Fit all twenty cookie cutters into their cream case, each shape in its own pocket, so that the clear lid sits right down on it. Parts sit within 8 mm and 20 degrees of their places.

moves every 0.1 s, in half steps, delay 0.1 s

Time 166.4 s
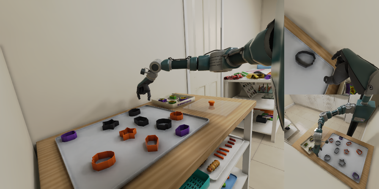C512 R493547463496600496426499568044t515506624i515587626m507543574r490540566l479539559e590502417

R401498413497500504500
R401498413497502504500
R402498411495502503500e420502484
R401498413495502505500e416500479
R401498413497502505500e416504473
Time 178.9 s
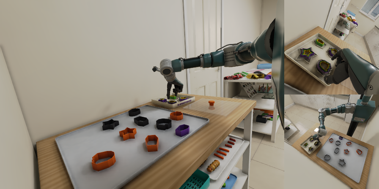C512 R541548464488598516575499566041t515508625i515585626m506544574r490539565l479539560e607497415

R485494381491488486500e491496502
R483500372489488485500e481498504
R483500372487488485500e466476507
R483500372487488485500e457450510
R485498373487488485500
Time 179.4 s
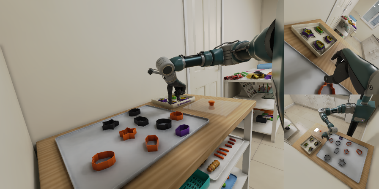C512 R537547432499600506567496574041t515508625i515585626m506544574r490540566l479539560e603495416

R485504371487488485500
R485508373487488485500e424446501
R483514372487488485500e411442496
R484520374484488487500e397442483
R486524387486490487500e398444478
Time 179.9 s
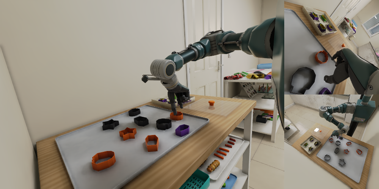C512 R533549398512599495558497582041t515508625i515585626m506544574r490540566l479539560e583481417

R491522404488492489500e406448469
R493518431491496492500e428458471
R496510456495498495500e458482484
R498504477e483496494
R498502489
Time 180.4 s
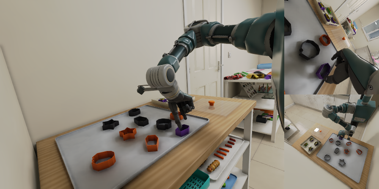C512 R531553379519598489553499585041t515508625i515585626m506544574r490540566l479539560e562469410

R499500496498500500500
hold
hold
R496506491t500495500i500505500
R493512486500500502500t500493500i500507500
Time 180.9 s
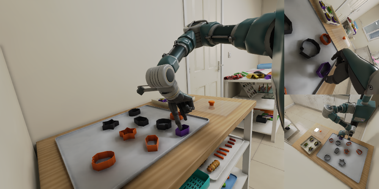C512 R531554378519597488553500585041t515508625i515586626m506544574r490540566l479539560e561469410

R494514489
R497512493
R499508496
hold
hold
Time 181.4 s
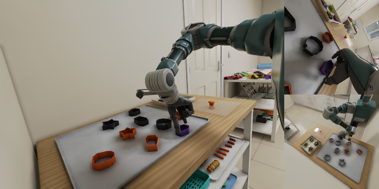C512 R529557376519597488553500585051t515502625i515592626m506544574r490540566l479539560e558471409

hold
R500508498t500503500i500497500
R502516498502502498500
R501514496t500503500
R500508498500500500500t500503500i500497500
R500504498t500503500
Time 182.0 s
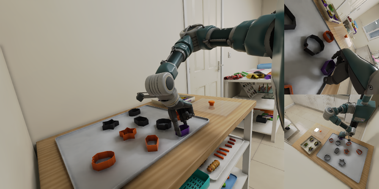C512 R529560376519597488553499585047t515504625i515589626m506544574r490540566l479539560e557473409

Rt500503500i500497500
Rt500503500i500497500
Rt500503500
Ri500497500
Rt500503500i500497500
hold
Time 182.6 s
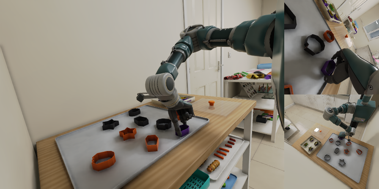C512 R530560377519597488553500585041t515509625i515585626m506544574r490540566l479539560e557473409

Rt500502500
R501496496t500506500i500494500m500500498r500500498l500500498
R501484496t501510499i501490499m500500497r500500497l501500497
R500468498m500500497
R500452502t501512499i501489499m500500497r500500497l501501497
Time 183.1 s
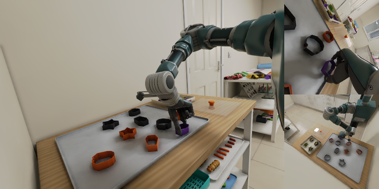C512 R530558376519597488553500585038t515510625i515583626m506544572r490540563l479539557e557473409

R502444509500496500500t501513499i501488499m500500497r500500497e522450492
R507454528500490498500i500488499m500500497l500500498e532440492
R510470553500482498500m500500497r500500497l500500498e551460502
R512486584500472500500e580490518
R515496607500464502500m500500497r500501497l500501498e603514527
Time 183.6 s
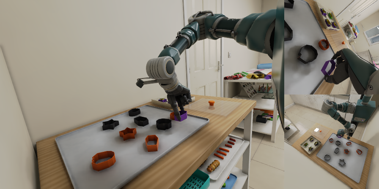C512 R531547386521597490544500590038t515511624i515582625m506544567r491540559l479540554e566461409

R519498618502462500500
R519500620502460500500m500500497l500501498
R517500620502460500500m500501498r499501499e614536511
R516500622502458502500e617566507
R518500624502458502500e612580500
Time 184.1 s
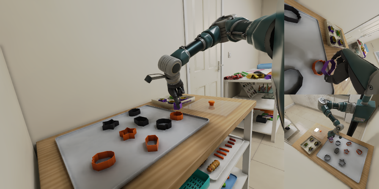C512 R536547419523597497510501600038t515511624i515582625m506545563r490541557l478541551e594467414

R520500624502460500500r500501499e596562491
R520498624502460500500e575536484
R518498624502460502500
R518498624504458503500
R518500624504458503500
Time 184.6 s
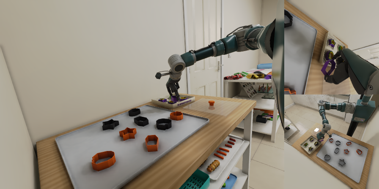C512 R542547453522597505472501596038t515511624i515582625m506545563r490542556l478541551e617480412

R520498624502460500500
R520498624502460500500
R518498622502460502500
R518498616502462502500
R514498603502466502500
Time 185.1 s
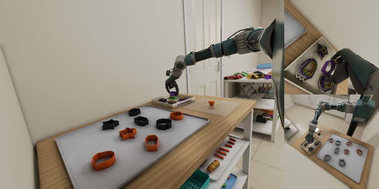C512 R548547487519597513439501579038t515511624i515582625m506545563r490542556l478541551e619483412

R511498588502470502500
R507496565502478502500
R506498542504486503500
R502500521504492501500
R502502509502496500500
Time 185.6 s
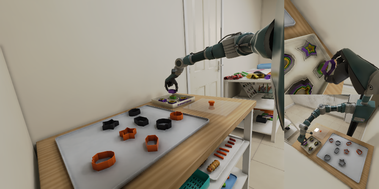C512 R551547506514598517424500565038t515511624i515582625m506545563r490542556l478541551e608485415

R500506500
R499512496
R499514496
R501514496
R501510496t500513499r500501500
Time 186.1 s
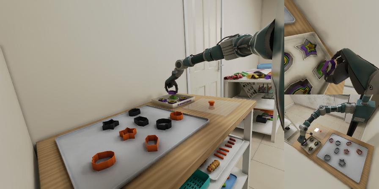C512 R550550507514597517423500564038t515511624i515582625m506545563r490542556l478541551e606487416

R501504494
R499500494
hold
R501498496
hold
hold
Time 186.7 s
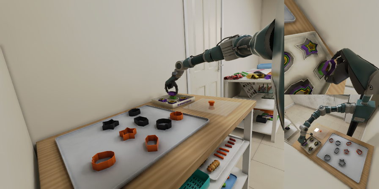C512 R550551507514597518423499564038t514511624i515583625m506545563r490543556l478541551e606488416

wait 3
R499498494
hold
R501496494
hold
hold
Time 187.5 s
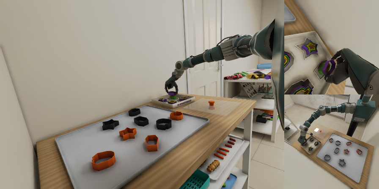C512 R550551507514597518423499564038t514511624i515583625m506545563r490543556l478541551e606488416

R501498496
R503502496500504500500
R504506499500510500500
R502508498
R501508496
R501506494
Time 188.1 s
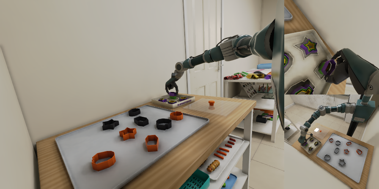C512 R551553508515597517426500567038t514511624i515583625m506545563r490543556l478541551e605488416

R501506496
R501506496
R499508496
R499508494
R501508494
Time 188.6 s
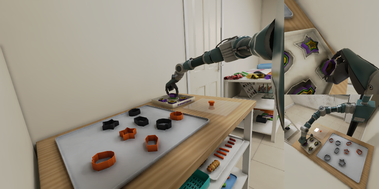C512 R551556508515597517426500567038t514511624i515583625m506545563r490543556l478541551e605489416

R501508494
R501508496
R499506496
R499506496
R499506496
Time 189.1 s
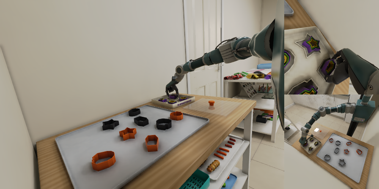C512 R551558508515597517426500567038t514511624i515583625m506545563r490543556l478541551e605491416

R501504496
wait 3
Rt501506500i501494500
Rt500501500i500499500
Rt500499500i500501500
Rt500498500i500502500
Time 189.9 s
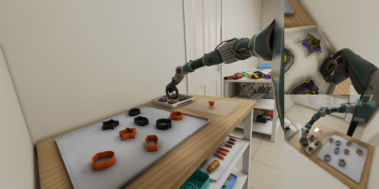C512 R551560508515597517426500567039t514510624i515583625m506545563r490543556l478541551e604491416

Rt500498500i500502500
Rt500497500i500503500
R499498494t500497500i500504500m500499504r500499502l500499501
Rm500498507r500498506l500498505
Rm500498508r500499505
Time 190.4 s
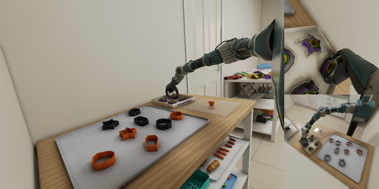C512 R551560508515597517426500567045t514506624i515588625m506544565r490542557l478541552e604491416

Rm500500506r500499503
R501488496m500501504r500500502l501500502
R501474496r500500502
R498458491m500500502r500500502l500500502
R497446483500502500500r500500502l500500502e511472496
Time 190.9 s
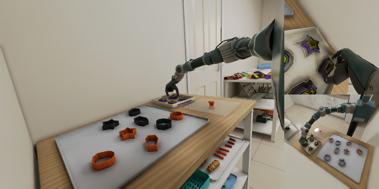C512 R551556508515597517426500567046t514505624i515589625m506544573r490541563l479539557e605490416

R491446464500504500500r500500502
R480460437500506500500l500500501
R469478408500510498500t501500500r500499501
R464490387500512498500r500499501
R458496375500514500500
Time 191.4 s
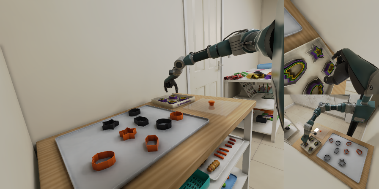C512 R546547492516597516430500572046t515505624i515589625m506543574r490541565l478539559e614483413

R456500373498514500500
R454500373498514500500e507494497
R455500371498514500500e496490501
R455500371498514500500e480490506
R457500371498514500500e467488510
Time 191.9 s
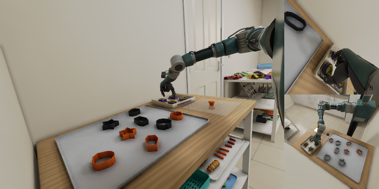C512 R534546459518597514440499580046t515505624i515589625m506543574r490540566l478539559e619482411

R456500373500514500500e454488513
R456500373500514500500e444482515
R457500371498512500500e424482515
R456498373498514498500e411480515
R456500373498514498500e394478509
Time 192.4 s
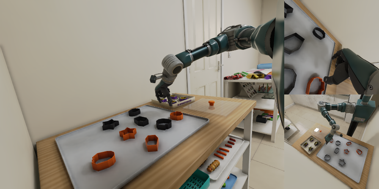C512 R522546425519597512450499587046t515505624i515589625m506543574r490540566l478539559e606478415

R456500373498514500500
R456500373498514500500
R458504375498514500500e371496484
R458510375500514500500e361500470
R456518375500514500500e360498458
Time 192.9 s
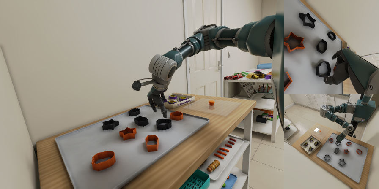C512 R509547391521597509462500593046t515505624i515589625m506543574r490540566l478539559e573474414

R458522383498512500500e369490443
R464522397500510500500e385476434
R473518419500508500500e414484442
R482512445500506500500
R492506470498504500500
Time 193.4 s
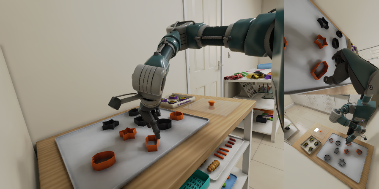C512 R500553364521597507471499596046t515505624i515589625m506543574r490540566l478539559e540471399

R496502487
hold
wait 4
R500500498
R500502500
hold
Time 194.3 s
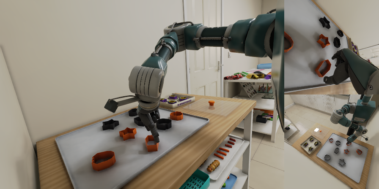C512 R499553361522597506472500596046t515505624i515589625m506543574r490540566l478539559e536472397

hold
hold
R499500496t500494500i500506500
R497500493t500492500i500508500
R496504491i500506500
R494508491
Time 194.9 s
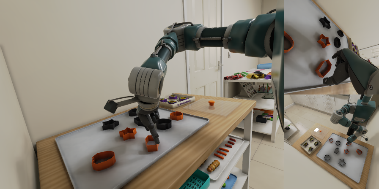C512 R498554361522597506472500596055t515499625i515595625m506543574r490540566l478539559e536472396

R495512493
R499514496
R500510498
R500502498502500500500
hold
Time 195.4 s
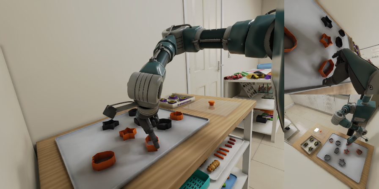C512 R498557361522597506472500596057t515497624i515596625m506543574r490540566l478539559e534474396

hold
R498510498500502500500t500503500i500498500
R498518498t500505500i500495500
R500516498
R501508496t500505500i500496500
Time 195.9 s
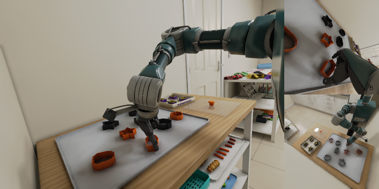C512 R497559361522597506473500596052t515501624i515593626m506543574r490540566l478539559e534476395

R501504496t500504500i500496500
Rt500505500i500495500
Rt500504500i500496500
Rt499500500i501500500
Rt500504500i500496500m500500499
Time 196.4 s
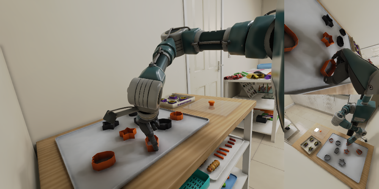C512 R498560361522597506473500596045t515506624i515588625m506543574r490540566l478539559e533477395

Rt500509500i500491500m500500497r500500497l501500498
R500496498t501512500i500488500
R500484498m500500497r500500497l501501497
R500468498t501513500i501488500m500500497r500500497
R502452500m500500497l500500498
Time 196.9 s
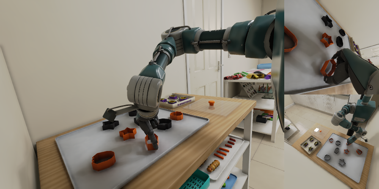C512 R498558361522597506473500596043t515507624i515586625m506543571r490540563l479540556e534476395

R504444509500498500500m500500497r500500497l500500498e522444502
R512456531500496500500m500500497r500500497l500500498e539434510
R522470555500494500500e560452526
R534486586498490500500m500500497r500501497l500501498e590478549
R542496608500486500500e616502564
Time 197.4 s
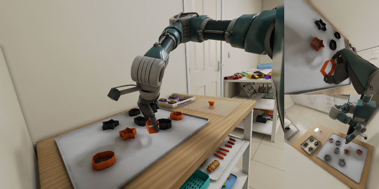C512 R501547370521597507469500595043t515507625i515586625m506543566r491540559l479540553e543464398

R545498619500486500500
R547498624500486500500m500501498r499501499l500501499
R545498623500484500500
R543500621502484500500
R543498621502484500500m500501499r500502499l500500499e637550517
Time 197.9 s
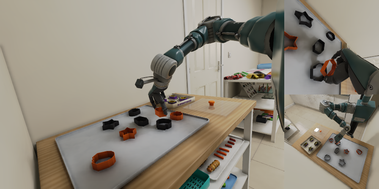C512 R513547404520598509456501590043t515507625i515586625m506544563r490542556l478542552e578466413

R545498623502484500500
R546500626502484500500e613554496
R544498625502484500500
R544498625500486500500
R544498625500486500500
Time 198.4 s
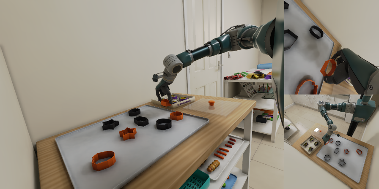C512 R526547439519597512444501583044t515507625i515586625m506545562r490543556l478542551e610478414

R544498625502484500500
R547498624502484502500
R547498624502484502500e511504496
R544498625502484500500
R541496622502484500500
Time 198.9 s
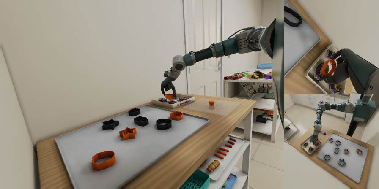C512 R539547474517598514433501574044t515507625i515586625m506545562r490543556l478542551e620482411

R540500616500486500500
R535498601502488500500
R530498586502488500500
R522496562502490500500
R514498542502494500500
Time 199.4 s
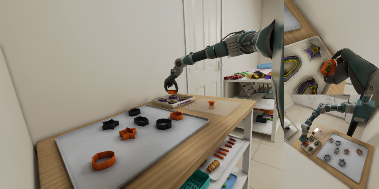C512 R549547502515598516425501566044t515507625i515586625m506545562r490543556l478542551e611484414

R506500520
R503502507500498500500
R500506498
R501512496t502512500
R499514496
